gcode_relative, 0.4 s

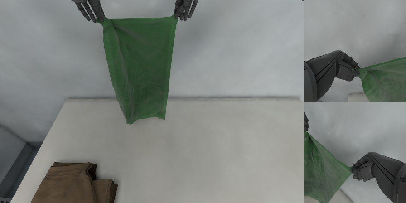R 609 -84 1352, 8 27 -96, 97 21 14, 0, tips 19 45 101, 18 53 108, 4 33 99, -11 38 102, -23 40 92. L 604 155 1351, 33 -13 -93, -90 -35 -27, 0, tips 12 -37 103, 18 -50 106, 4 -49 107, -10 -41 102, -23 -43 92. Base. Head 0 49. Camera 132 -2 1500, 66 0 -75, 0 -100 0

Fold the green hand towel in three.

T1 G91 G1 X0.3 Y1.9 Z0.2
T2 G91 G1 X0.0 Y1.3 Z-0.6 A0.0 B0.0 C0.0 S0.1
